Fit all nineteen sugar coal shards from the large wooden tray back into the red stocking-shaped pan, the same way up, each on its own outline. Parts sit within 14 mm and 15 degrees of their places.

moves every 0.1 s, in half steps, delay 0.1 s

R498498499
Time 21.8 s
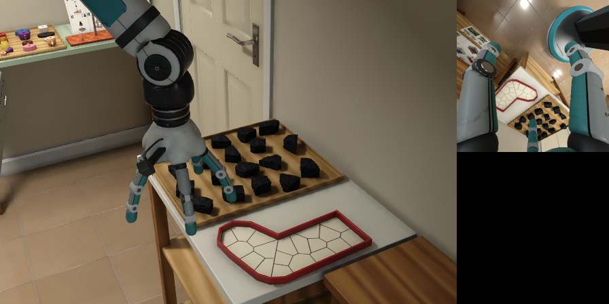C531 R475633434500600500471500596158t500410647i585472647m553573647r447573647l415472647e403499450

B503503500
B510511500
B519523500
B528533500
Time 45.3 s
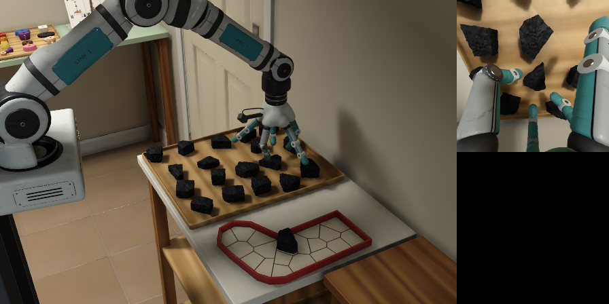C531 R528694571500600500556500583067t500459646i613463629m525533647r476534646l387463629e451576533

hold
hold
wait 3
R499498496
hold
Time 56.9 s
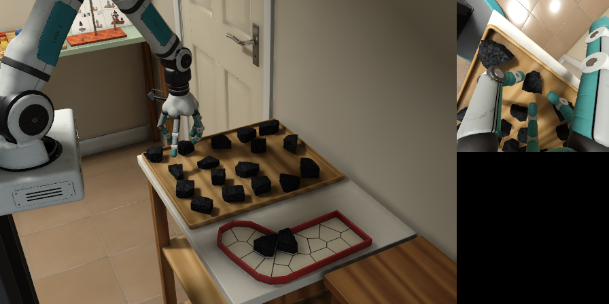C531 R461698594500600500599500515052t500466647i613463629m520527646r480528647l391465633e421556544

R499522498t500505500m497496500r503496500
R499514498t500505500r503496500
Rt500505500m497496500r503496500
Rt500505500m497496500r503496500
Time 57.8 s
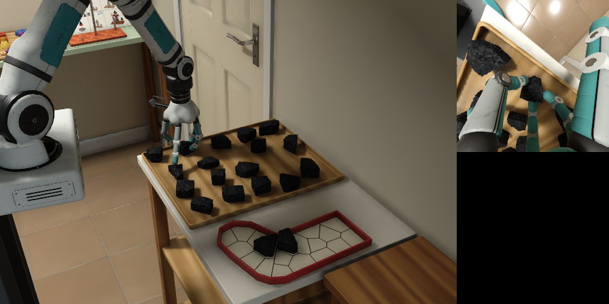C531 R461702594499600500599500515037t500474647i612464630m516522647r484522647l392465633e422558545

R499492498i497501502l499500499
R499476496
R504460493500502500500i497501502l499500499
R516450477500514500500
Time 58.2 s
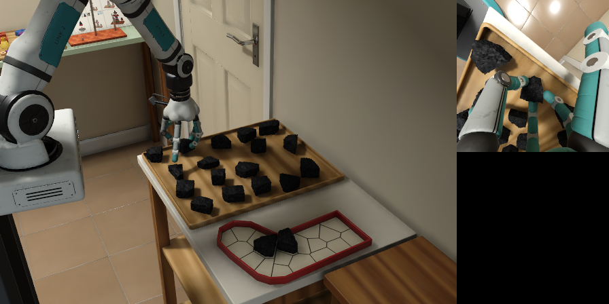C531 R462697593500600500599500515037t500474647i608465633m516522647r484522647l394466635e421555543

R532448457500526500500
R553454429500542500500
R572462407500556500500
R580474397498562499500
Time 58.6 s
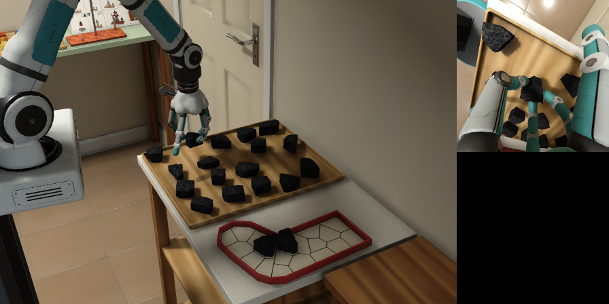C531 R473687579500600501599501484037t500474647i606466634m516522647r484522647l394466635e421550532

R581488393498564499500
R581496393498566499500
R582498391498566499500
R584498392498566499500
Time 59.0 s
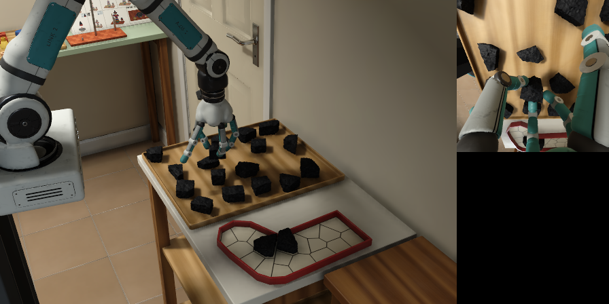C531 R491686556499600500580501439037t500474647i606466634m516522647r484522647l394466635e428550523

R584500392500566500500
R584500392500566500500
R584498392499566498500
R583500393498566499500
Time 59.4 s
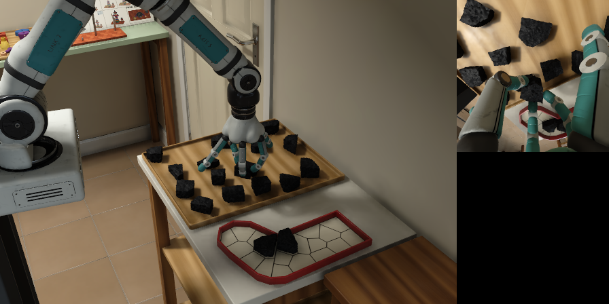C531 R510686533499600501540501408037t500474647i606466634m516522647r484522647l394466635e437554514

R583500393498566499500
R583500393498566499500
R581498393499564498500
R581498393499564498500
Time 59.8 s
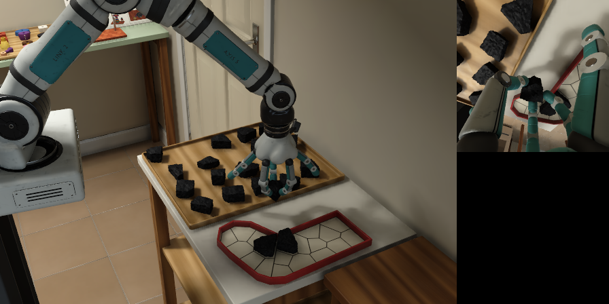C531 R528686510499600501491501400037t500474647i606466634m516522647r484522647l394466635e447561504

R581498395498564499500
R572500407498558499500
R559500422498548499500
R538498450499530498500
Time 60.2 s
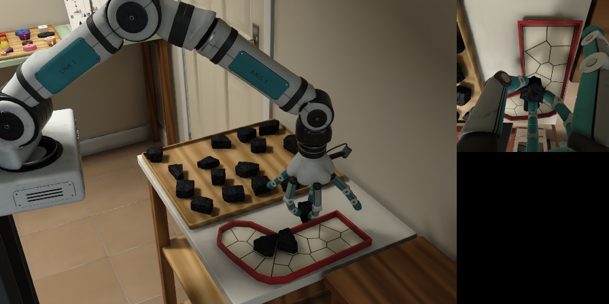C531 R544686489499600501449500414037t500474647i606466634m516522647r484522647l394466635e457572495

R519498476499514498500
hold
R500498500
hold
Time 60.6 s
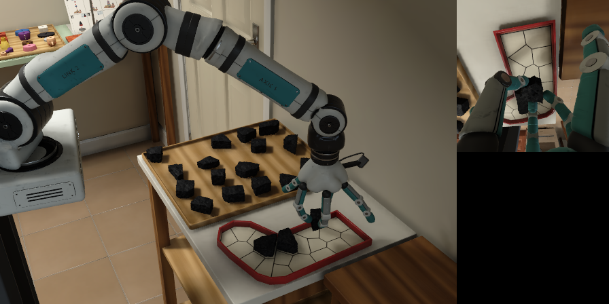C531 R547686486500600500444500417037t500474647i606466634m516522647r484522647l394466635e458574494

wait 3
R498498501
hold
R498498501
hold
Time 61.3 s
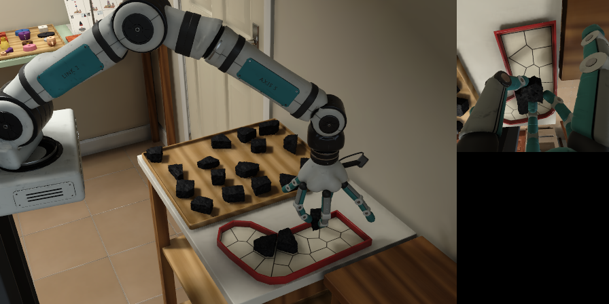C531 R547687486500600500444500417037t500474647i606466634m516522647r484522647l394466635e458574494

hold
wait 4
R498510499
R498524501
R498534501
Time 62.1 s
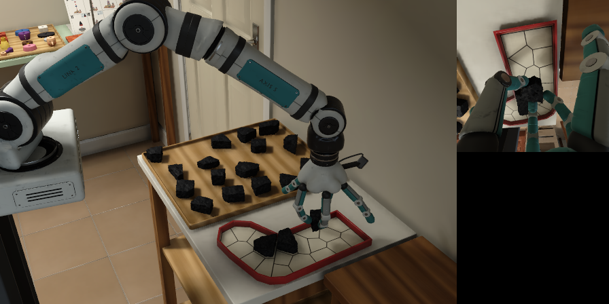C531 R547689486500600500444500417037t500474647i606466634m516522647r484522647l394466635e459575494

R500534500
R498534499
R498532499
R498526499
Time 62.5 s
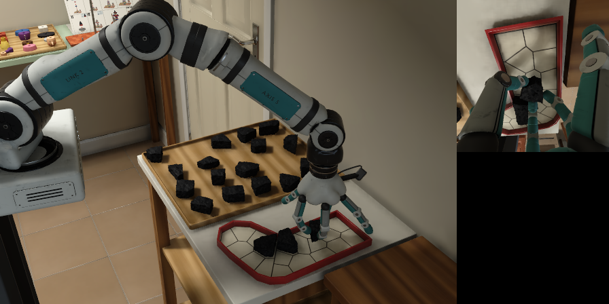C531 R547697487500600500444500417037t500474647i606466634m516522647r484522647l394466635e461579494

R498522499
R498516499
R498510499
R498504499
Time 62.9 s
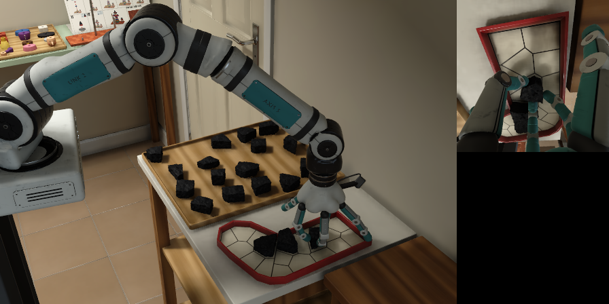C531 R547701487500600500444500417037t500474647i606466634m516522647r484522647l394466635e462582494

hold
hold
R498500499t500501500l498499498
Rm499499500r500499500l499500499
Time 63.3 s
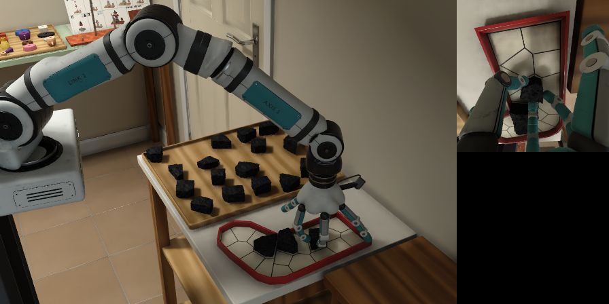C531 R547702486500600500444500417037t500474647i606466634m516522647r484522647l394466636e462582494

R498498499t500499500m500501500r500501500l499500500
R498492499m501501500
R498478499m501501500r499501500
R498464501t500499500m501501500r499501500l499500500
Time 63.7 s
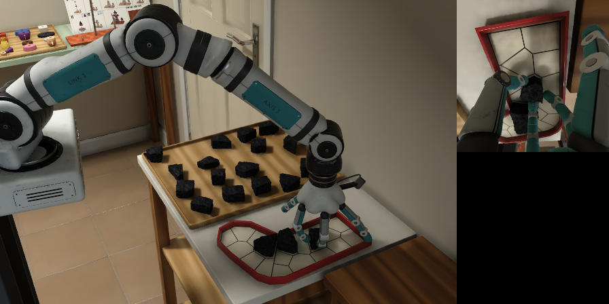C531 R547700486500600500444500417040t500473647i606466634m517523647r483523647l394466636e462581494

R490460506500498500500t500497500m502503500r498503500l502500501
R479462515500494500500t500493500i502499498m504505500r497505500l498499498
R456472536500488500500t500491500i504499497m505507500r495507500l496498496
R431484559500480500500t500489500i505498496m506508500r494508500l492497493
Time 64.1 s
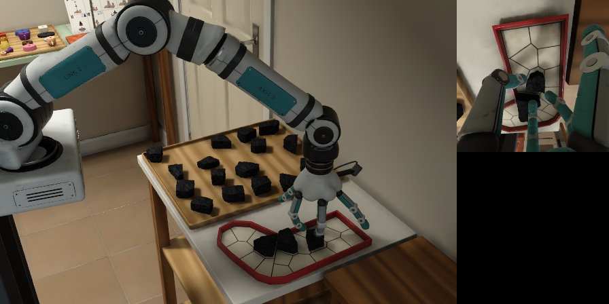C531 R542693490500600500448500414051t500467647i607465633m520527647r480527647l396466637e457573496

R412494578500474500500t500490500m505508500r494508500
R399498585500470500500i503499497m504506499r496506499l493498494
R394498588502468501500r498503499l494498494
R394498590502468501500i502500499l496499496
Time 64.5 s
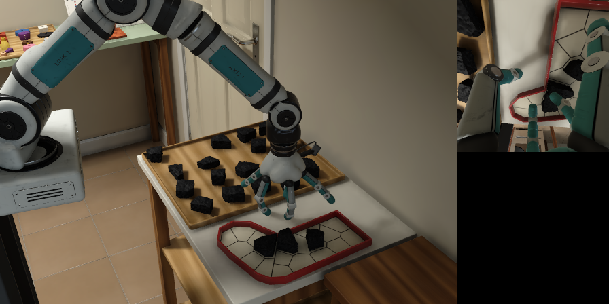C531 R521692509501600500468500405069t500457647i611464630m525534647r475535647l390464631e446560504

R394498590499468502500
R394498588499468502500
R394498588502468501500l498499498
R394498588502468501500
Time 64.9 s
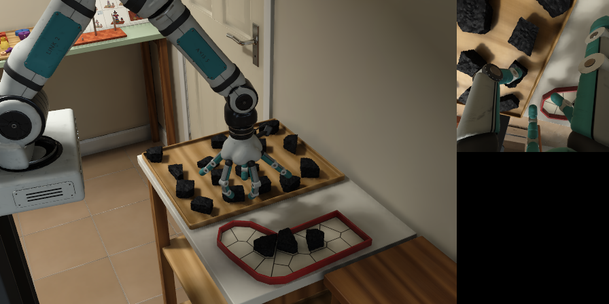C531 R495692531501600500496500400070t500457647i613464629m526535646r475535646l391464633e434551513

R394498588501468502500
R396500589501468502500l496499496
R396502589502468501500
R397504587502468501500
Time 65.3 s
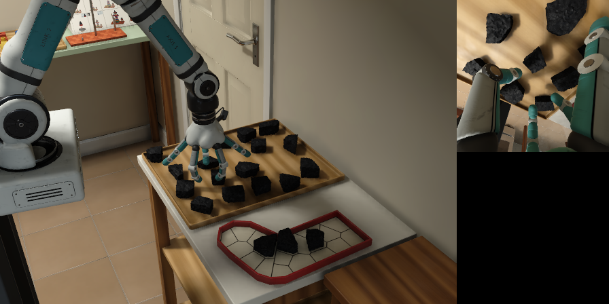C531 R475692549501600500517500401070t500457647i613464629m526535646r475535646l390464632e423546521

R408504577501472502500l497499498
R423506565501478502500
R452504541502486501500l497499497
R476502521502492501500
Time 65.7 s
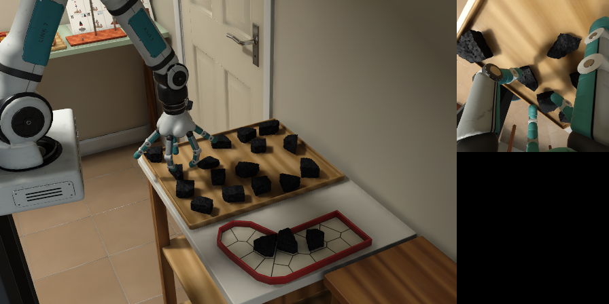C531 R459694563501600500534499406071t500457647i613464629m526535646r475535646l388464630e416545527

R492500506
R498500501
hold
hold
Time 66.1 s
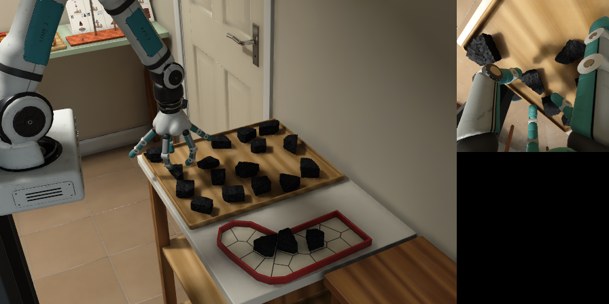C531 R458694564500600500535500406071t500457647i613464629m526535646r475535646l387463629e416545527

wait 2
R501498496
hold
R499498496
hold
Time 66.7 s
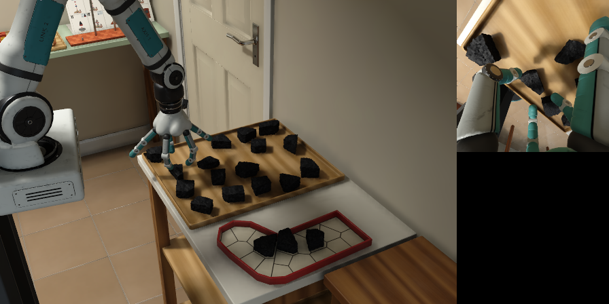C531 R458694564500600500535500406071t500457647i613464629m526535646r475535646l387463629e416545527

hold
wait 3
R499510498t500504499m498498500r502498500
R499522498t500506499m497497500r503496500
R499530498t500505500m497497500
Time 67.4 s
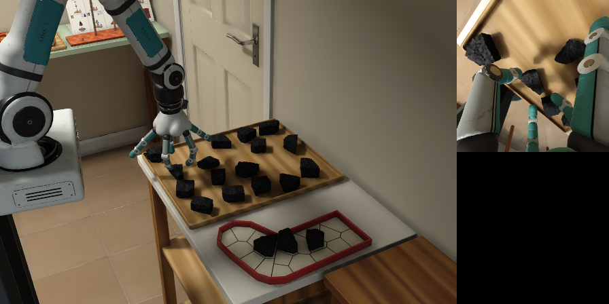C531 R458696563500600500535500406068t500459646i613464629m525534646r476534646l387463629e418547529

R499532498500500500500t500504500m498496500r502496500
R499526498t500504500m498496500r502496500
R501518498t500505500m498496500r502496500
Rt500504500m497497500r503497500
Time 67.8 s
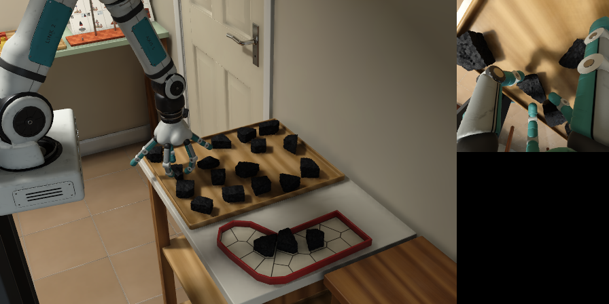C531 R458702563500600500535500406057t500464646i613464629m522530646r478529646l387463629e422550532

Rt500504500m497497500r503497500
Rt500504500m497497500r503497500
Rt500504500m498497500r503496500
Rt500499500m501500500r501499500
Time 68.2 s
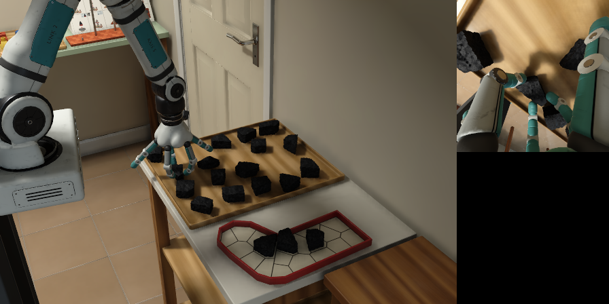C531 R458703563500600500535500406048t500469647i613464629m519527647r481526647l387463629e422550532

Rt500502499i499500501m499499499r501499499l502501502
Ri498500502l504501504
R499492498t500503499i497501503m498498499r501499499l505502504
R499476498m498498500
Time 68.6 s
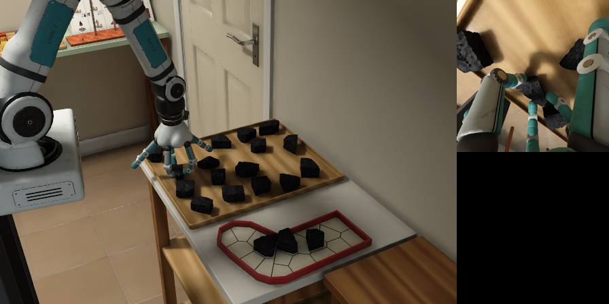C531 R458702563500600500535500406048t500469646i611464631m520527646r481526646l390464632e421550532

R502460492500496500500i498501502
R510452476500484500500l502500502
R524450457500470500500i499500501l502500502
R538454431500454500500
